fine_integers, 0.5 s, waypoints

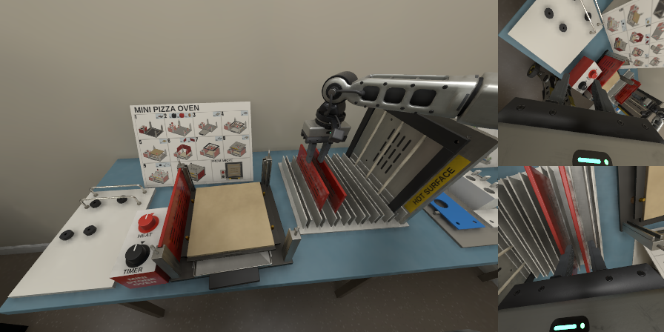R 493 -273 1014, 0 1 -100, 6 100 1, 28. L 323 415 1135, 31 -40 -86, 48 -72 50, 43. Base. Head -8 42. Camera 123 -12 1344, 74 -10 -67, -14 -99 0
49312,-27265,101399,903,31386,109,2780,32305,41474,113484,25190,7723,2492,4258,0,0,0,-1397,7329

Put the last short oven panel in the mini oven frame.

49173,-27284,95511,993,31394,26,2780,32309,41475,113483,25190,7723,2491,4258,-11,0,0,-1381,7299
